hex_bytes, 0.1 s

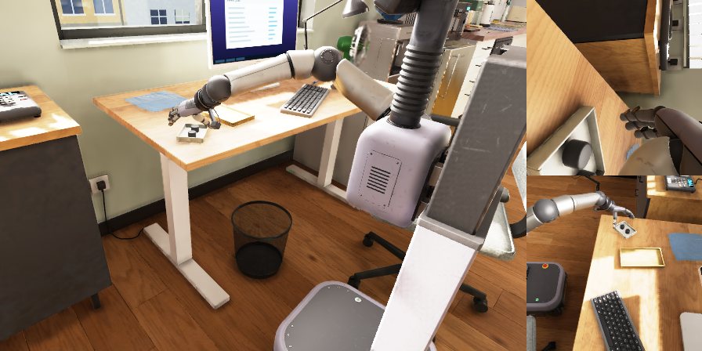R -203 406 984, -2 81 58, -100 -4 1, 81, tips 15 -25 97, 19 102 98, 3 104 102, -11 102 97. Camera 1190, 3 50 86, 100 -6 0

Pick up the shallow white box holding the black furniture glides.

8087FB81C800800800000800800800800800800800800800800800800
